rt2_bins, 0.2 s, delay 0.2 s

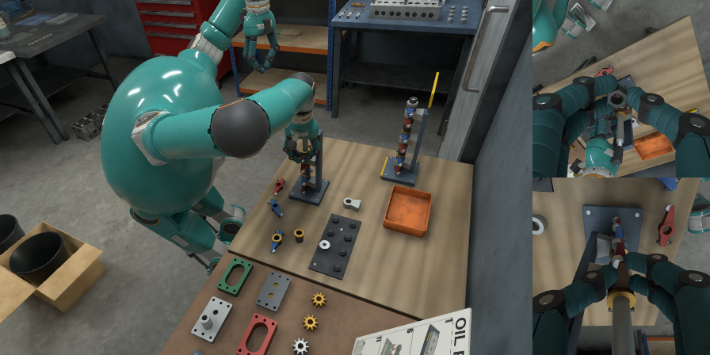R 402 -97 164, 0 13 -99, -97 24 3, 6, tips 0 -11 145, 12 10 146, -12 13 146. L 295 57 371, -2 0 -100, 76 65 -1, 7, tips 0 12 145, 12 -11 145, -12 -13 147. Base. Camera 431 -844 780, -14 72 -68, 99 9 -10

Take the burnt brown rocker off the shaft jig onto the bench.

0 127 128 139 128 128 128 255 128 128 128 128 128 128 128 128 128 128 128 128 128 128 128 255 128 128 128 128 128 128 128 128 128 128 128 128
